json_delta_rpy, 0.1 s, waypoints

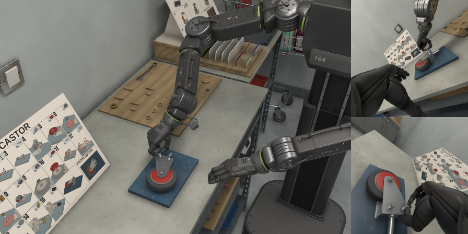R 556 -434 69, 5 -5 -100, 91 -41 7, 4, tips 15 27 90, 16 49 91, 5 37 55, -8 34 50, -18 34 45. L 589 -168 116, 12 -27 -96, -41 87 -29, 81, tips 13 10 103, 18 -89 104, 3 -90 105, -11 -90 102, -24 -88 86. Base. Camera 1316 101 938, -68 -41 -61, -52 85 0

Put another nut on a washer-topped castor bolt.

{"right": {"position": {"x": -0.5, "y": 0.5, "z": -2.6}, "rotation": {"roll": 0.3, "pitch": 0.4, "yaw": 0.0}, "grip": 0.00, "thumb": {"thumb_x": -0.6, "thumb_y": 3.1, "thumb_z": -1.0}, "index": {"index_x": -0.3, "index_y": -2.7, "index_z": -1.2}, "middle": {"middle_x": 0.0, "middle_y": -1.0, "middle_z": 0.8}, "ring": {"ring_x": 0.0, "ring_y": 0.1, "ring_z": -0.1}, "little": {"little_x": 0.2, "little_y": 0.0, "little_z": -0.1}}, "left": {"position": {"x": -0.4, "y": 0.2, "z": 0.1}}}
